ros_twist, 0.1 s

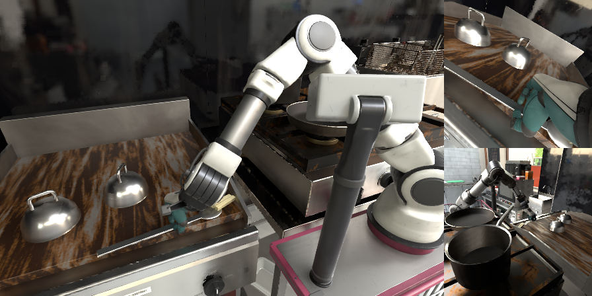R 490 484 6, 1 13 -99, 98 19 3, 6, tips 18 32 107, 18 60 108, 6 45 63, -10 43 56. Camera -6 533 497, 83 -32 -46, -36 -93 -1

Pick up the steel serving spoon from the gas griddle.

twist: {linear: {x: 0.047, y: -0.017, z: -0.003}, angular: {x: 0.11, y: -0.06, z: -0.11}}
gripper: {position: 0.000}
thumb: {thumb_x: 0.000, thumb_y: 0.000, thumb_z: 0.000}
index: {index_x: 0.000, index_y: 0.000, index_z: 0.000}
middle: {middle_x: 0.000, middle_y: 0.000, middle_z: 0.000}
ring: {ring_x: 0.000, ring_y: 0.000, ring_z: 0.000}
